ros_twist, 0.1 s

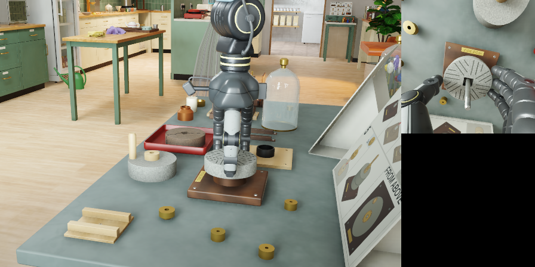R 690 18 877, 0 0 -100, 12 99 0, 111, tips 0 -69 176, 30 59 179, 0 66 178, -30 59 178. Camera 588 -850 1190, 4 95 -30, 100 -4 2

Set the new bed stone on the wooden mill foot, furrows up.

twist: {linear: {x: -0.001, y: 0.005, z: 0.190}, angular: {x: 0.00, y: 0.00, z: 0.00}}
gripper: {position: 0.129}
thumb: {thumb_x: 0.000, thumb_y: -0.028, thumb_z: 0.000}
index: {index_x: 0.000, index_y: 0.025, index_z: 0.001}
middle: {middle_x: 0.000, middle_y: 0.035, middle_z: 0.000}
ring: {ring_x: 0.000, ring_y: 0.025, ring_z: 0.001}
